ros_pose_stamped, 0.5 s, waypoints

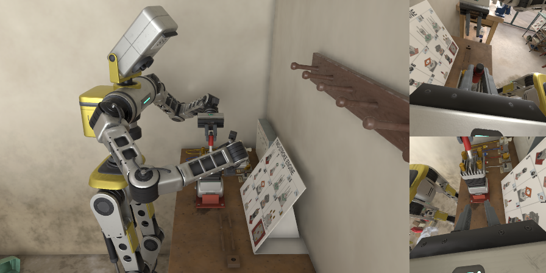R 421 -119 250, -26 72 -65, 94 34 0, 31. L 352 75 285, 14 -87 -47, -99 -16 0, 20. Base. Camera 522 -1214 830, -14 91 -38, 99 15 1
right_pose: {position: {x: 0.4207, y: -0.1192, z: 0.2504}, orientation: {x: -0.523, y: -0.741, z: -0.241, w: 0.345}}
right_gripper: {position: 0.0305}
left_pose: {position: {x: 0.3520, y: 0.0751, z: 0.2849}, orientation: {x: 0.655, y: -0.553, z: 0.392, w: 0.334}}
left_gripper: {position: 0.0200}
base: {forward: 0.0000, left: 0.0000, turn_left: 0.000}

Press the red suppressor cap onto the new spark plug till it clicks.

right_pose: {position: {x: 0.4206, y: -0.1193, z: 0.2504}, orientation: {x: -0.523, y: -0.741, z: -0.241, w: 0.345}}
left_pose: {position: {x: 0.3520, y: 0.0751, z: 0.2706}, orientation: {x: 0.654, y: -0.553, z: 0.393, w: 0.334}}
left_gripper: {position: 0.0081}
base: {forward: 0.0000, left: 0.0002, turn_left: 0.000}
